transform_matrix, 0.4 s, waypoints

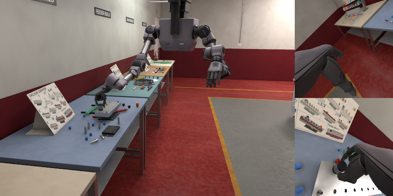R 567 -402 126, 0 0 -100, -14 -99 0, 21, tips 13 21 124, 23 72 125, 5 43 68, -11 40 61, -27 38 55. L 498 375 336, 0 0 -100, -100 0 0, 96, tips 15 12 123, 26 -105 124, 5 -106 125, -16 -106 122, -40 -102 103. Base. Camera 2029 629 615, -89 -40 -24, -41 91 1
right matrix: 0.990 -0.140 -0.004 0.567 -0.140 -0.990 -0.001 -0.402 -0.004 0.001 -1.000 0.126; gripper: 0.021; thumb: 0.013 0.021 0.124; index: 0.023 0.072 0.125; middle: 0.005 0.043 0.068; ring: -0.011 0.040 0.061; little: -0.027 0.038 0.055
left matrix: 0.000 -1.000 0.000 0.498 -1.000 0.000 0.000 0.375 0.000 0.000 -1.000 0.336; gripper: 0.096; thumb: 0.015 0.012 0.123; index: 0.026 -0.105 0.124; middle: 0.005 -0.106 0.125; ring: -0.016 -0.106 0.122; little: -0.040 -0.102 0.103
base: 0.000 0.000 0.000

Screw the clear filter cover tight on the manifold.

right matrix: 0.764 0.646 -0.001 0.568 0.646 -0.764 0.000 -0.405 -0.001 -0.001 -1.000 0.125; gripper: 0.023; thumb: 0.015 0.020 0.124; index: 0.022 0.072 0.125; middle: 0.005 0.043 0.074; ring: -0.011 0.040 0.065; little: -0.027 0.038 0.059
